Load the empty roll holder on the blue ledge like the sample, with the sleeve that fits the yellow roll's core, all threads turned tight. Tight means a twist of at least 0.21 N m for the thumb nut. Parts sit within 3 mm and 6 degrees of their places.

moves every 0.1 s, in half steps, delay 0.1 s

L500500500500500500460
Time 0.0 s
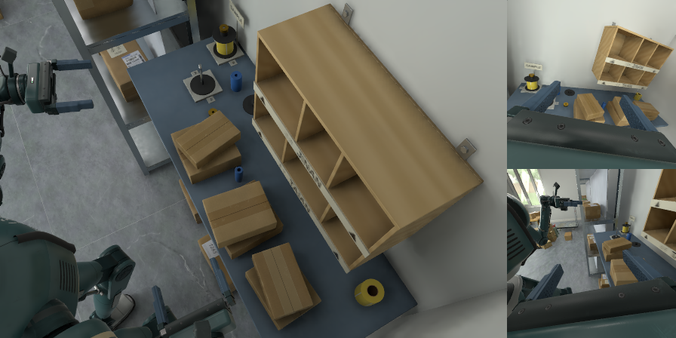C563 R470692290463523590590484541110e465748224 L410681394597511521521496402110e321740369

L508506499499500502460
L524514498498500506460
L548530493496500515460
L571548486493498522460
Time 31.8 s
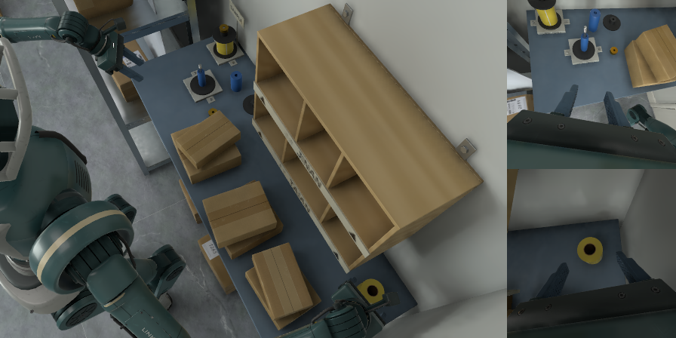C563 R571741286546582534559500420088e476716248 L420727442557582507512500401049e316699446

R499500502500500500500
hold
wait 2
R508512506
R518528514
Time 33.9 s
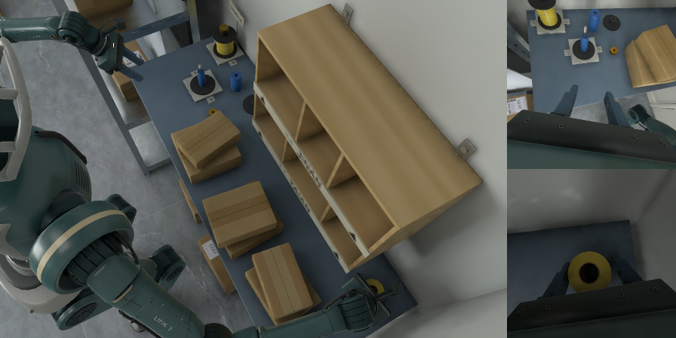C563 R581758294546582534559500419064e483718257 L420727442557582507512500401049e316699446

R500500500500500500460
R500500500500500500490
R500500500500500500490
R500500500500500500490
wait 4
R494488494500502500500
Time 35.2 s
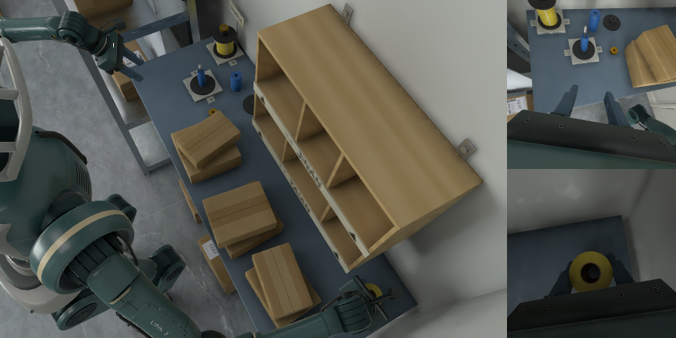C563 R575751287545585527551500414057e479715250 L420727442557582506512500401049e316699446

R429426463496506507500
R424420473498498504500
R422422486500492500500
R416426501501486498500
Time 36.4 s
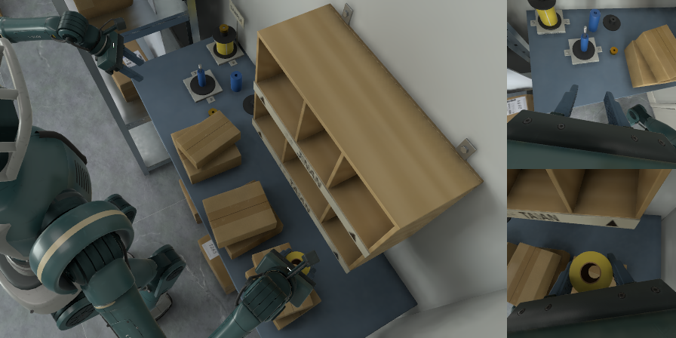C563 R526720307539577551580500439057e461728245 L420727442557582507512500401049e316699446

R438502605513466493500
R438502605512468495500
R439502606511468497500
R440500604508470498500
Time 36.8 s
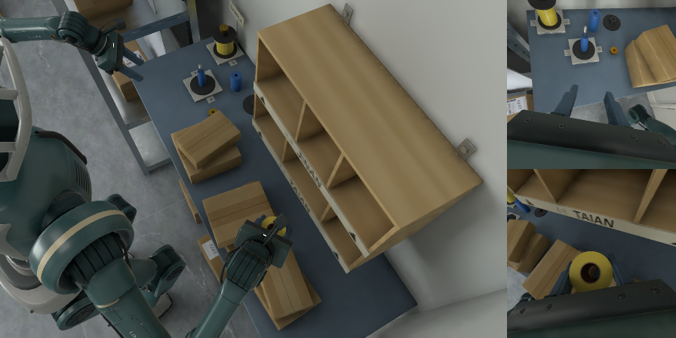C563 R514720329529571564591500459057e464730248 L420727442557582507512500401049e316699446

R440498604508470498500
R440496604508470498500
R440496604506470501500
R440494601502470501500e570466544
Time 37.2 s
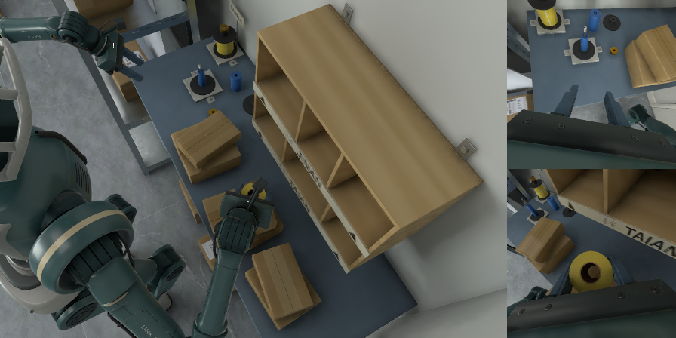C563 R502720351515568572598500479057e474725252 L420727442557582507512500401049e316699446

R440492597497470501500e574466562
R442486585493474501500e567482583
R444482572488476501500e555506610
R443476574484476501500e550508633
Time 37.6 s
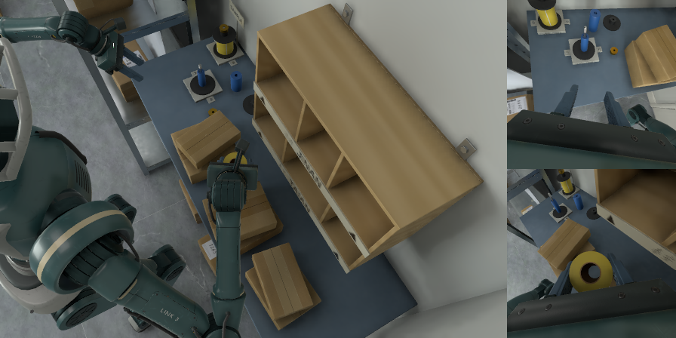C563 R491718367503571570600500496057e485720263 L420727442557582507512500401049e316699446

R444470581482478500500e550484642
R447466587483480498500e541468644
R451468592485482499500
R456472597488484498500
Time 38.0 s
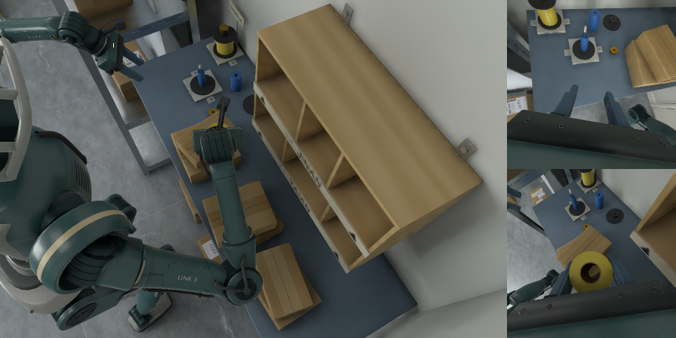C563 R479712385493579560599500512057e495719292 L420727442557582507512500401049e316699446

R460478601492486498500
R463484605494486499500
R468492608496488498500
R472502608500490500500
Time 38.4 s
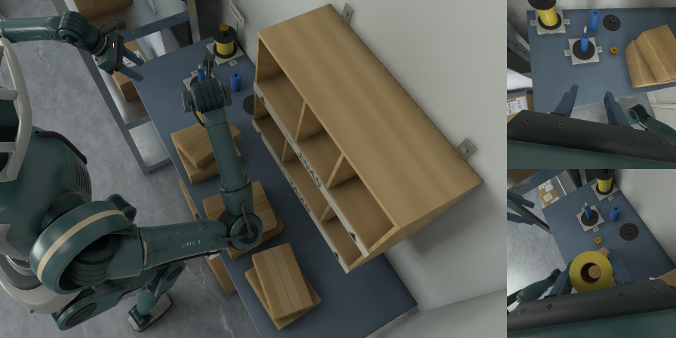C563 R470708409487584553597500524057e494710325 L420727442557582507512500401049e316699446

R475514607502494501500
R480526607502496501500
R482534606504498500500
R485540605e454498562
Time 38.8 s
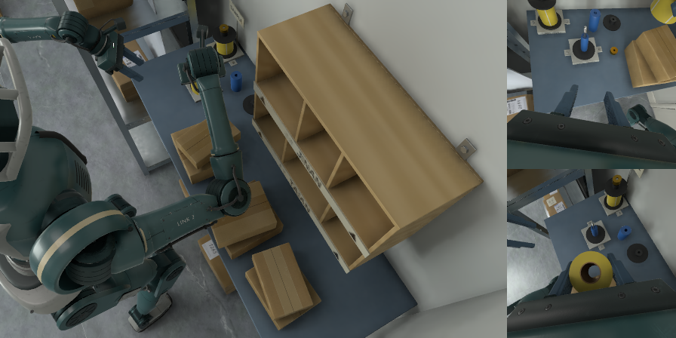C563 R466712429485584552596500527057e488707337 L420727442557582507512500401049e316699446

R488546604506500501500e448502561
R487548602506502501500
R487550597506504501500
R488540582504506500500
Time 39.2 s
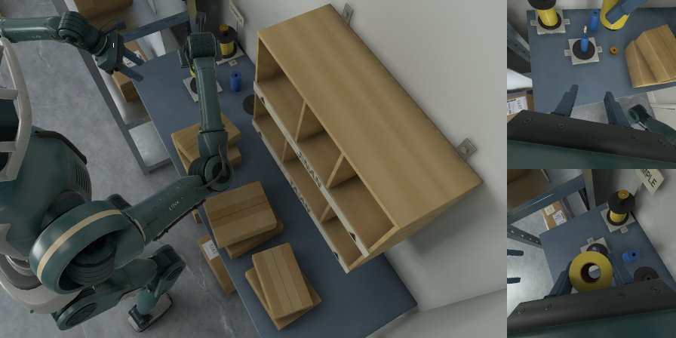C563 R462722451485583554596500527057e478706350 L420727442557582507512500401049e316699446

R493528555
R497514532
R501506516504502502500
hold
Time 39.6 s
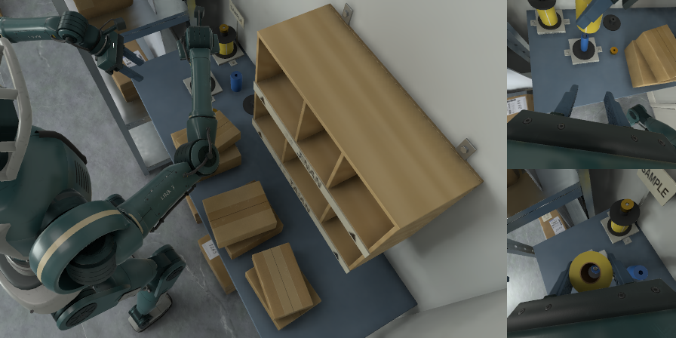C563 R460727461486582555597500525057e469703359 L420727442557582507512500401049e316699446

hold
hold
R500514504
R499528511
